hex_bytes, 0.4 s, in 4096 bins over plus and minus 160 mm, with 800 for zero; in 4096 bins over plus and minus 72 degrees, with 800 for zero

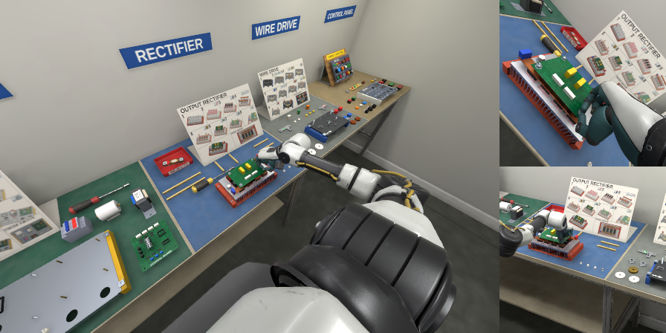R 63 615 538, -6 100 4, -84 -8 53, 1, tips 17 35 106, 18 56 109, 6 45 64, -10 42 57, -22 41 52. Base. Head -40 48. Camera 699, 0 74 67, 100 0 0

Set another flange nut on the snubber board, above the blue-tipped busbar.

7FA7E87FB7F87B8B28FFF800800800800800800800800800800800800800800800800800800800800
